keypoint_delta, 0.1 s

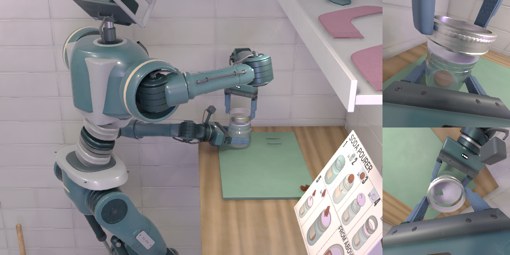R 171 821 1884, 0 100 0, -86 0 51, 88. L 174 914 1885, 91 25 32, 33 1 -95, 84. Base. Camera 961, 0 42 91, 100 1 0

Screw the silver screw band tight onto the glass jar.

R504503507483500497506500484 L500500500497500510503500490 B500500500
